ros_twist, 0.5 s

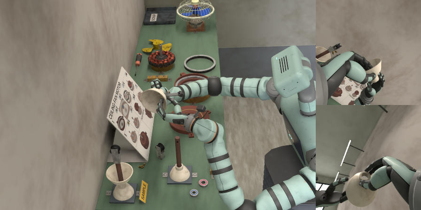R 628 -121 379, -3 97 24, 36 -22 91, 25, tips 14 21 104, 18 58 105, 4 58 105. L 611 -48 392, 18 -94 31, -97 -11 23, 13, tips 13 -28 103, 18 -52 104, 3 -56 105. Base. Camera 680 1096 1224, -3 -80 -60, -99 9 -8

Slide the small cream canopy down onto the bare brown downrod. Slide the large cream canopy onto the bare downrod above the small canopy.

right_twist: {linear: {x: 0.000, y: 0.000, z: 0.000}, angular: {x: 0.00, y: 0.00, z: 0.00}}
right_gripper: {position: 0.010}
right_thumb: {thumb_x: 0.000, thumb_y: 0.000, thumb_z: 0.000}
right_index: {index_x: 0.000, index_y: 0.000, index_z: 0.000}
right_middle: {middle_x: 0.000, middle_y: 0.000, middle_z: 0.000}
left_twist: {linear: {x: 0.001, y: -0.001, z: -0.001}, angular: {x: 0.00, y: 0.00, z: 0.00}}
left_gripper: {position: 0.010}
left_thumb: {thumb_x: -0.001, thumb_y: 0.000, thumb_z: 0.003}
left_index: {index_x: 0.000, index_y: 0.003, index_z: 0.002}
left_middle: {middle_x: 0.000, middle_y: 0.008, middle_z: 0.001}
cmd_vel: {linear: {x: 0.000, y: 0.000}, angular: {z: 0.000}}
